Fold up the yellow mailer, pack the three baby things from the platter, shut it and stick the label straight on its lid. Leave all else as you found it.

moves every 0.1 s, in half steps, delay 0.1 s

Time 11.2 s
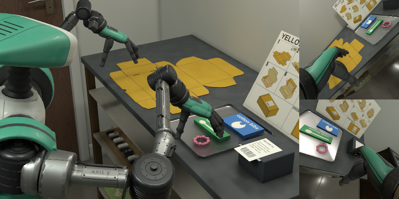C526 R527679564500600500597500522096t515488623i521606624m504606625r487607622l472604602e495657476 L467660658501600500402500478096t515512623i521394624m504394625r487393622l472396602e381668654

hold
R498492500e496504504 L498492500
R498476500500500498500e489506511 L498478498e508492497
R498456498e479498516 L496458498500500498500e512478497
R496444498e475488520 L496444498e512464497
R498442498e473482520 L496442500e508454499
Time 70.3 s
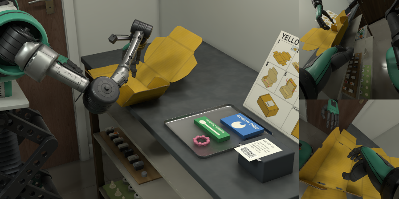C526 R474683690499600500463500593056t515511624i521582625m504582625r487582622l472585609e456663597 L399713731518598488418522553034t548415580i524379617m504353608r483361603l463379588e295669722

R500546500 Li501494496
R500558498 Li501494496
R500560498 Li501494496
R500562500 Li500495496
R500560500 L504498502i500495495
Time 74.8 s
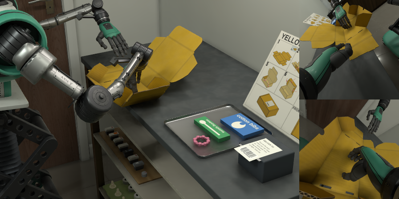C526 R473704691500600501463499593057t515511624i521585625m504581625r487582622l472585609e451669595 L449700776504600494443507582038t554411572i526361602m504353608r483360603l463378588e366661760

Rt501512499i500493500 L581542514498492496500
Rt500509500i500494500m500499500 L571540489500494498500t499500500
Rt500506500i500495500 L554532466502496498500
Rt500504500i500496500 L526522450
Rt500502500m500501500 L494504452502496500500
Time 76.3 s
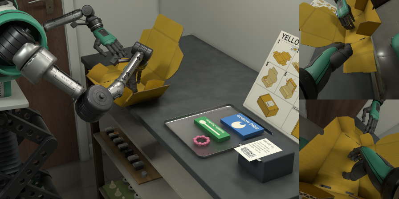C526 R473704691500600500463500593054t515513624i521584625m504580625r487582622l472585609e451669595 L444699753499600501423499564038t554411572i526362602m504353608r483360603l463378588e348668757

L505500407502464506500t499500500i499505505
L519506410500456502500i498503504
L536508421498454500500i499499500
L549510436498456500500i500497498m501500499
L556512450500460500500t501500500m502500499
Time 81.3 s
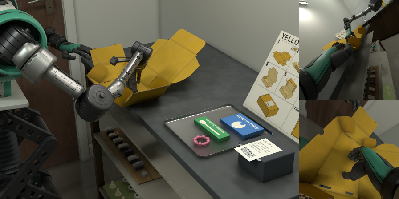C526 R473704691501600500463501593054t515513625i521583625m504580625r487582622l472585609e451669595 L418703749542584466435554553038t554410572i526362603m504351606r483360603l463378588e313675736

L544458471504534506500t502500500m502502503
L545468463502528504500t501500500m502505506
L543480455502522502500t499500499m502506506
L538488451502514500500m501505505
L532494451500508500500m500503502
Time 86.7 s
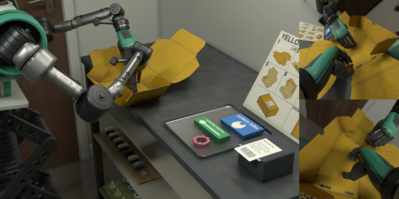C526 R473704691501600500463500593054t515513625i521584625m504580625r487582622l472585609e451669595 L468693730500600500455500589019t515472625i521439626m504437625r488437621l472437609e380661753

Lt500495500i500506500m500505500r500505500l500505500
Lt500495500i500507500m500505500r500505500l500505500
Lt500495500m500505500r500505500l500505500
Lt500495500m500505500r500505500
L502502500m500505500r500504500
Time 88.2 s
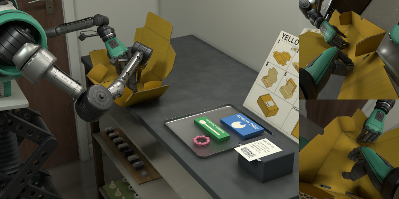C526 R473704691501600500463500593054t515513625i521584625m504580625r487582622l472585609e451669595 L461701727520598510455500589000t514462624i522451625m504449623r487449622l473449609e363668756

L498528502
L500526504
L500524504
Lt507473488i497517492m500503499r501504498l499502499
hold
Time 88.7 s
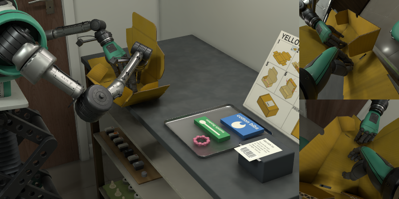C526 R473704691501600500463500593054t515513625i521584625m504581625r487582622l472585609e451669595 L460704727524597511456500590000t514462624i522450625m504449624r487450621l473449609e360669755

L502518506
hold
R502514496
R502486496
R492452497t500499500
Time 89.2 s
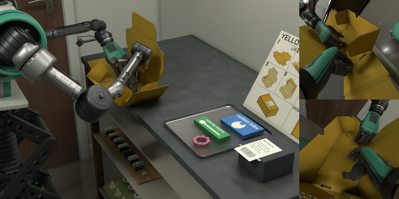C526 R473704691501600500463501593054t515514625i521584625m504581625r487582622l472585609e451669595 L460705727523597511456500590000t514462624i520450625m504449624r487449621l472450609e360669755

R474416498t500499499m500501500 Lt504473488m500505498r501502499l501502500
R448410496
R419424492498502502500
R395450486498504502500t500499500
R380480481500506502500
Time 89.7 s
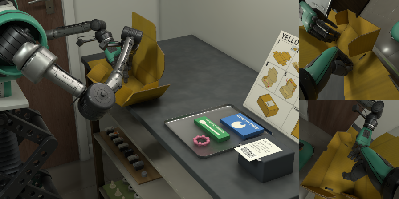C526 R463687689501600499464501593055t515512624i521582625m504582625r487582622l472585609e453666593 L460705727523597511456500590000t514462624i520450625m503449624r488449621l473450610e360669755

R374500477500506502500
R372506475500506502500
R382514477500508502500
R398530480500506502500
R429550485500504502500
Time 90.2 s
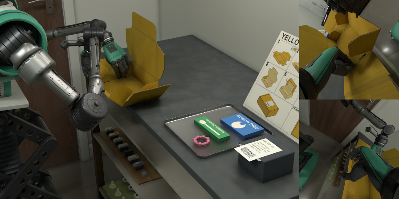C526 R432685682501600500470500595056t515512624i521582625m504582625r487582622l472585609e446671584 L460705727523597511456500590000t514462624i520450625m503449624r488449621l473450610e360669755

R465564495
R490570501 Lt505473488l499503499
R502570502
R510554503
R523528510
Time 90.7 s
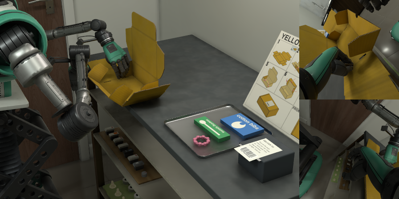C526 R422700680500600500472500596056t515512624i521582625m504582625r487582622l472585609e439676578 L460705727523597511456500590000t514462624i520450625m503449624r488449621l472450610e360669755

R533504516
R534488520
R531482518
R533482518
R535484515
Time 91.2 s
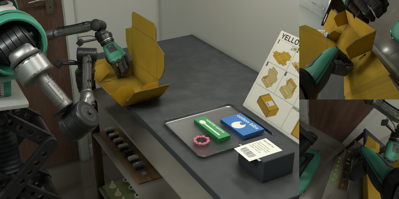C526 R428701683500600500471500596056t515512624i521582625m504582625r487582622l473585609e441675580 L460705727523597511456500590000t514462624i520450625m503449624r488449621l472450610e360669755

R533488518l499499500
R531492516
R527496514
R523498512
Rl499501500
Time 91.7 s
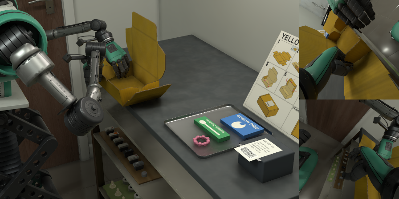C526 R436698687500600500471500596056t515511624i521582625m504582625r487582622l473584609e444674584 L460705727523597511456500590000t514462624i520450625m503449624r488449621l472450610e360669755

hold
hold
R506502502500498500500l498501500 L498518502505498492500i499517493r500501499l501502499
R508502501500496500500 L496520502512498479500
L494520500514498471500
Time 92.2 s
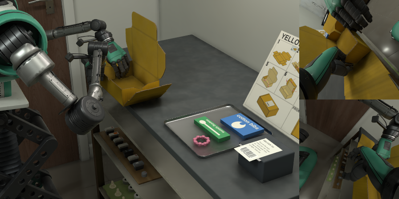C526 R437698688500600500471500596056t515511624i521582625m504582625r487582622l473584609e444674585 L460705727525596512455500589000t514462624i520450625m503449624r488449621l472450610e359669756

R504500502 L496520502516498469500
L496520502516500469500
L496520502518500469500
L496520502518498469500
L496520502518498469500
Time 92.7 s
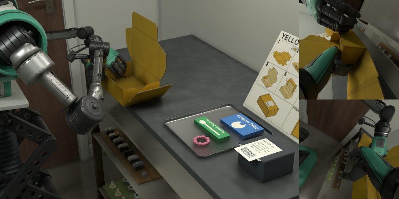C526 R438698688500600500469500595056t515511624i521582625m504582625r487582622l472584609e445673585 L460705727550583525455501589000t513463624i520451625m504450624r488449620l471450609e347670756

L498520502518500471500
L498520502516500473500
L498518504511500483500
hold
Rl498500499 L502522504504500496500
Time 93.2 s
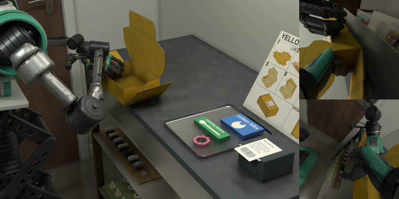C526 R438698688500600500469500595056t515511624i521582625m504582625r487582622l473584609e445673585 L459704726567566534455500589000t514463624i520452625m504450624r488450620l472451609e338671754

hold
hold
R497480490t500497500i500503500m500503500r500503500l498505500
R498456476t500496500i500504500m500504500r500504500l498509499
R519432456500500502500l499505500
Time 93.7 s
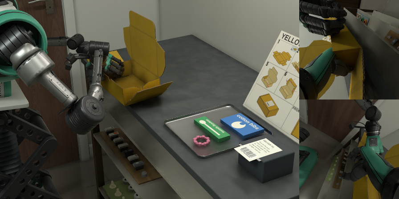C526 R437697687500600500469500595057t515511624i521583625m504583625r487583622l472585609e445673585 L459704726566567534454500589000t514463624i520452625m504450624r488450620l472451609e338671754

R548424442504500504500l501500501
R579434434510500505500
R601454430515500507500
R611466430517502507500
R613470429519502507500
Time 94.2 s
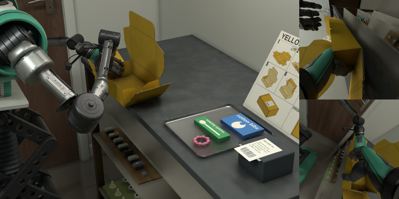C526 R451681673498600507470492595063t515508624i521586625m504586625r487586622l472589609e447664571 L459704726567566534454500589000t514463624i520452625m504450624r488450620l472451609e338671754

R613472429521500506500
R611474428523502506500
R606486422529504508500
R602502416537506511500
R592518417545508513500
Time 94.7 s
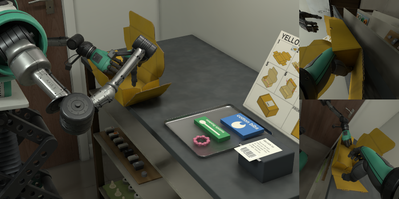C526 R478674655492596528472471592063t515508624i521586625m504586625r487586622l473589609e442658558 L459704726567566534454500589000t514463624i520452625m504450624r488450620l472451609e338671754

R580530422549508512500
R571546429549508512500
R561560437545508511500
R539580461529506508500 L500522506
R517588489512502505500
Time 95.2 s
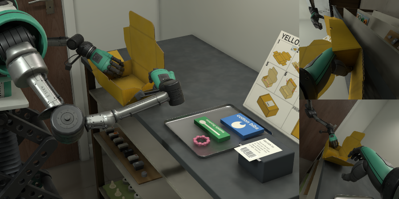C526 R498681636486574565484433573063t515508624i521586625m504586625r487586622l473589609e435667560 L459704726567566534455500589000t514463624i520452625m504450624r488450620l472451609e338671754

R496574522
R485548545500498500500
R480524560510494503500
R483504563523490506500
R483490563527484508500
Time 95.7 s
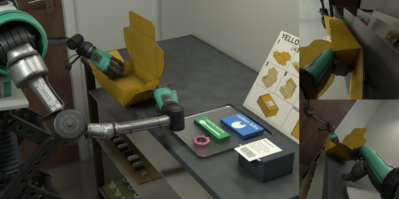C526 R498696641484568572485426566063t515508624i521586625m504586625r487586622l473589609e434674568 L459704726567566534454500589000t514463624i520452625m504450624r488450620l472451609e338671754

R482480559527480506500
R482476553523478506500
R484478549517480507500e523498540
R490486531508488503500
hold
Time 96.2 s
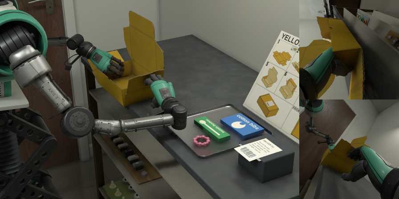C526 R492691655467550580481413546063t515508624i521586625m504586625r487586622l473589609e439677582 L459704726567566534455500589000t514463624i520452625m504450624r488450620l472451609e338671754

hold
R502500502
R502500504500500502500
hold
R497502512500496502500
R488500527502490502500
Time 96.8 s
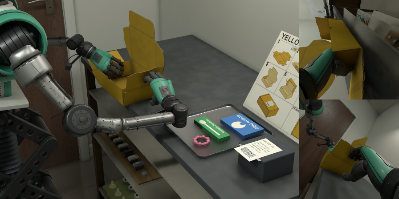C526 R491690657465548580481413545063t515508624i521585625m504586625r487586622l473589609e440677583 L459704726567566534454500589000t514463624i520452625m504450624r488450620l472451609e338671754

R481500542502486500500
R479500546500488500500
R479498546496492498500
R479494544492496497500i500501500
R479494544488500495500
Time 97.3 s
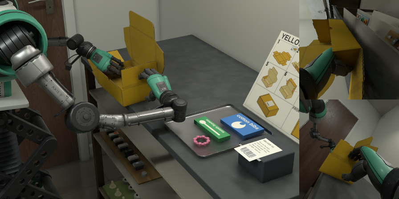C526 R487689665458548577477412542063t515508624i521586625m504586625r487586622l473589609e441677588 L459704726567566534454500589000t514463624i520452625m504450624r488450620l472451609e338671754

R477498546485500493500i501502501m500501501
R477502544481500491500i500500501
R483504537477500488500i500499500m500503502
R488508529475500486500m500502501
R492508521475500486500e513486485
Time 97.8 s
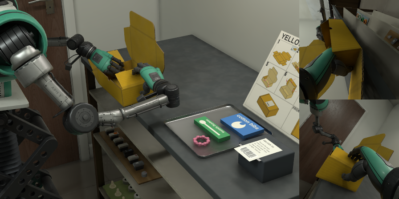C526 R482689675462561569471421554064t515507624i521586626m504586625r487586622l473589609e440678588 L459704726566566535454500589000t514464624i520452625m504450624r488450620l472451609e338671754

R493512519475500488500
R493516517475500488500t501503501
R493518517475500488500
R493518517475500488500m500499500
R495516512481500491500t501507500i500498500r500496500l500497500
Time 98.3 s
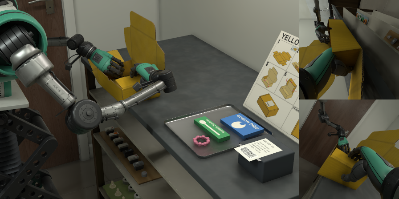C526 R480692678471579554462439570067t514504624i521586625m504587626r487586622l473589609e443674585 L459704726566567535454500589000t514464624i520452625m504450624r488450620l472451609e338671754

Rt501511500i500496500m500498500r500495500l500495500
R498508506498500500500
hold
Rt501509500i500498500
hold
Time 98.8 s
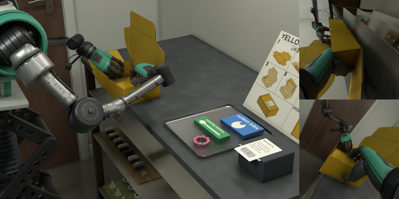C526 R480693678475585547460447575065t515505624i521584625m504586626r487582622l473584609e444673584 L459704726566567535454500589000t514464624i520452625m504450624r488450620l472451609e338671754

R500508504498500500500
R502510500494500496500t500509500
R504514498490500495500
R504516498486500495500t500506500
R502514500483500493500i500497500r500498500
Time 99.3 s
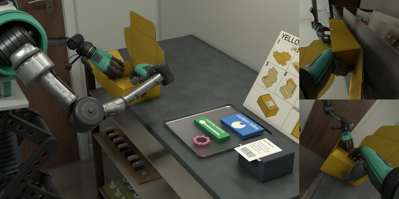C526 R480694677477587543458451577061t515510624i521584625m504586626r487582622l473584609e445672584 L459704726566567535454500589000t514463624i520452625m504450624r488450620l472451609e338671754

R500514504483500493500t500506500i500494499m500496499l500496500
R500514504483500491500r500498500
R500516504483500491500t500505500i500494500m500496500r500498500l500496500
R500514506483500491500t500505500m500497500r500497500l500497500
R498514506483500491500t500505500i500495500m500497500r500499500
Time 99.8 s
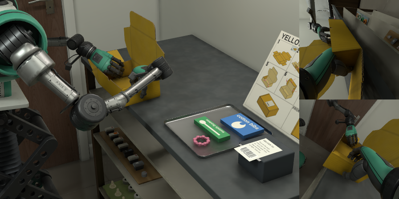C526 R481698677484594530455466583052t515514624i521580625m504582625r487580622l473580609e447670584 L459704726566566535454500589000t514464624i520452625m504450624r488450620l472451609e338671754

R500516504481500491500t500505500i500496500m500497500r500499500l500498500
R500516504479500492500t500506500i500496500r500499500l500498500
R500514504481500491500t500506500i500496500m500498500l500497500
R500512504483500491500t500507499i500496500m500497500r500499500
R500510502487500493500t501508499i500495500m500497500r500499500l500498500
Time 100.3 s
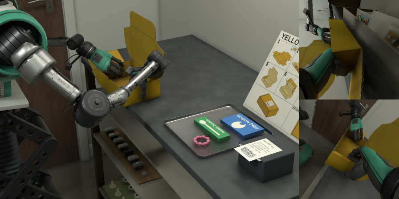C526 R481700677492599515453483587045t514517624i521575625m504578625r488578622l473576609e450668585 L459704726566566535454500589000t514464624i520452625m504450624r488450620l472451609e338671754

Rt501509499i500495500m500497500l500498500
Rt501510499i500495500m500497500r500498500l500497500
R500504504t501511498i500495499m500497499
Rt500508499i500497500m500498500l500498500
Rt501511498i500496499r500498500 Lt505467484i499518491m501505497r500501500
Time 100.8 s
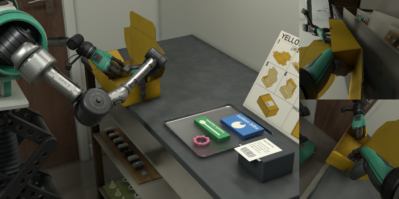C526 R481701677495599509453490588037t515520624i521571625m504573625r488576622l473572609e450667586 L459704726566566535454500589000t514464624i520452625m504450624r488450620l472451609e338671754

R500504502t501515498i500494499m500498500 Lt506464481i498520490
R502504500t501517496i500492498m500496499r500498499l500498500 Lt506463481m501506497r500502499
R502504498t501518496i499492498r500497499
R502504498t502518496i499491498m500496499l500498500
R502502500t502517496
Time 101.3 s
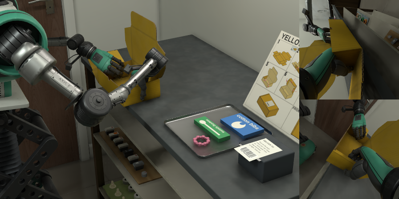C526 R481702676495599509453490588029t514525623i521568624m504569624r488573621l473570609e450667585 L460704726566566535454500589000t515463624i521452625m504451624r488450620l472451609e338671754

R502502500t502517496i500492499m500497500r500499500l499498500
R502502500t502518495i500491498m500497500r500499500l499497500
R502504498t502519494i500489497m500496499r500499500
R504504498t502520494i500487496m500494498r500499500l500498500
R504504496t502520494i500486496r500498500
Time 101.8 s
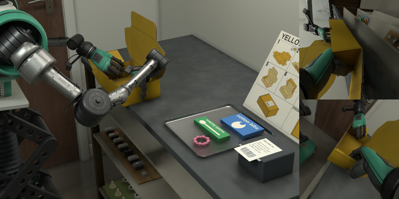C526 R482702675495599509453489588023t514529623i521567625m504567624r488571621l472566609e450667585 L460704726567566535454500589000t515463624i521452625m504451624r488450620l472451609e338671754

R504504496t502521493i499486496m500494498l500499500
R504506494500500502500t502521492i499484495m500493498r500498500l500499500
R504506494502500504500t503522492i499483495m500492498r500498500
R506504496506500504500
R506502496508500505500t503523491i499481494m500490497r500498500l501497499
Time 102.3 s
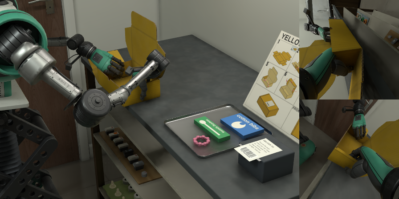C526 R482702674494599511453488587021t514532623i521567625m504567624r488568621l472565609e450667584 L460704726566566534454500589000t515463624i521451625m504450624r488450620l472451609e338671754

R506502496510500505500
R506502496510502505500t503525490i500480493m501489496r500497499
R504500498511502507500t503526490i500479493m501489496r500497499l500498500
R504498500511500507500t503526489i499480493m500490496
R502496502510500505500t503526489i499481493m500491497r500498500l500498500
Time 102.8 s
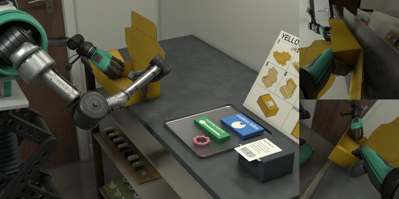C526 R482702673489598519454478586012t515535622i521562624m505563624r488565620l473564609e448669583 L460704726567566534454500589000t515463624i521452625m504451624r488450620l472451609e338671754

R500498502508500505500t504526488
R498498504508500505500t504526488i499485494m500495499r500498500l500498500
hold
R500498506502500500500m500495498r500498500
R501500508496500496500
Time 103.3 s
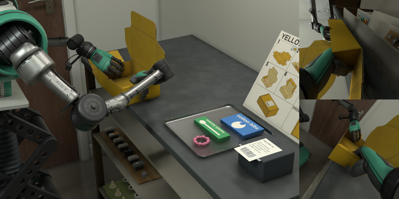C526 R483702673486596525455471584004t514538622i520557624m504558623r488563620l472563609e447670582 L460704726567566534454500589000t515463624i521452625m504451624r488450620l472451609e338671754

R499502508488502495500m501494498r500498500l501498500
R497504508481502491500
R497504508479500490500
R499506510479500488500m500494497r500498500l499498500
R497508510477500488500t504527487i500483493m500492497l500498500
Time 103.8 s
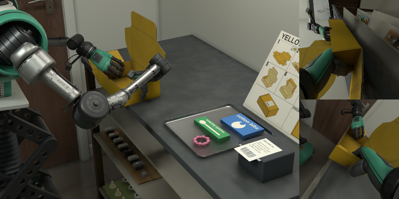C526 R483702673492599514454484587004t514539622i520557624m505558623r488560620l473561609e449668583 L460704726567566535454500589000t515463624i521452625m504451624r488450620l472451609e338671754

R497510508477500488500
R499512508477500490500t504528487m500493497r500498500l500498500e517486513
R498514506479500492500
R498514504483500493500i501485494
Rt505530486r500498500l500498499
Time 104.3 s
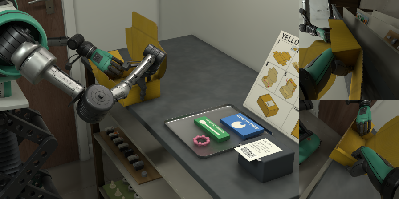C526 R483703674502600495453505588004t514537623i519555623m504556622r488558620l473558609e453664586 L460704726566567535454500589000t515463624i522452625m504451624r488450620l472451609e338671754

R500514502496500498500
hold
Ri500487495r500498499
L498518506504502494500t503473488i498514493m500504497
L499516508498500502500t501492497i499504498m500501499r500501500l500501500
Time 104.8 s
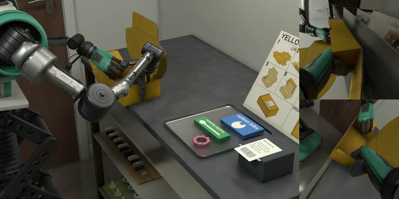C526 R483703674505600492453509588004t514537623i521555624m504556622r487557620l473556608e454664587 L460704726566567535454500589000t515463624i521452625m504451624r488450620l472451609e339671754

L501512510493500511500t500501500i501500500m500499500r500499500l500499500
L503506512489498515500t501501500i501499500m500499500r500498500l500498500
L503498514488498521500t501502500i501498501m500498500r500498500l499498500
L505480512484498531500t501502500m500498500r500497500l499498500
L505454508481500538500t501506500i500493500m500493500r500495500l500493500
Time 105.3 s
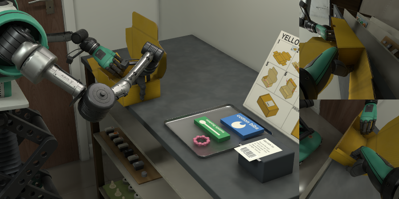C526 R483703674505600492453509588004t515537623i521555624m504556622r487557620l473556608e454664587 L459704728555579529452500588002t514465624i522448626m504448624r488448620l472449609e342670756

L498426502479500540500t500511500i500486500m500488501r500490500l500482500
L488412499477500540500t500514500i499483500m500484501r500486501l501479499
L470416506473496536500t500515500i500484500m500483501r500483501l501483500
L451428520464490531500t500515500i500482500m500482501r500482501l500484500
L431454537457484521500t500514500i500483499m500484500r500486501l500488501
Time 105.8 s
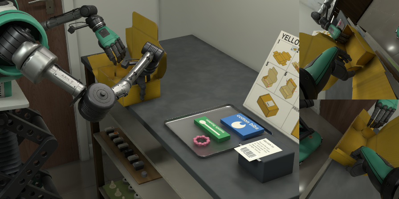C526 R483703674505600492453509588004t515537623i522555624m504556622r487557620l473556608e454664587 L454686728526596511450504587040t515483625i521429626m504427625r488429621l473424609e355664760

L418476552453480514500t500508500r500488500
L415490575454478505500t500502500l501497500
L425498596460478499500l500497499
L444508612469480494500
Rt503530485i499488495m500493497r501497499 L461518619479484490500
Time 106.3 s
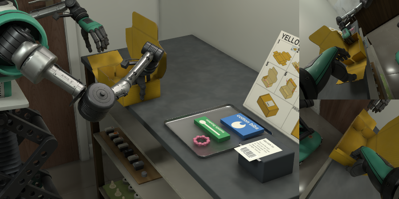C526 R483703674505600492453509588004t515537623i522555624m504556622r487557620l473556608e454664587 L434680744522595479436531570063t515493625i521414625m504414625r487414621l473412609e332657763

L469524623483484487500
L472536612487486487500
L482560580491490493500
L493580541496494496500
L506578504
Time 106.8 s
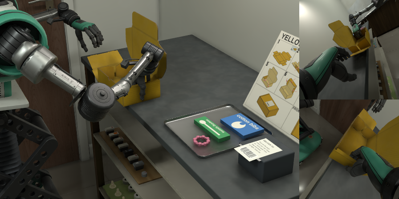C526 R483703674505600492453510588004t515537623i522555624m504556622r488556620l473556608e454664587 L427690769534589470432545558063t515492625i521414625m504414625r487414621l473411609e326661759

L516562479498498498500
L523532464493502492500
L525508458485504483500
L525494462476506474500
Rt503530486i498489496 L525492464469508466500
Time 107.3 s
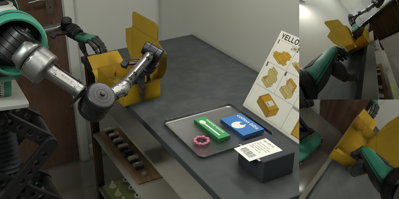C526 R483703674505600492453510588004t515537623i522555624m504556622r488556620l473556608e454664587 L432699762541583463437555555063t515492625i521414625m504415625r487414621l473411609e329669753

L529490460467514464500
L533486455468518468500
L535482453472520476500
L535480455477520482500e555514488
L533478457483520485500e552506494
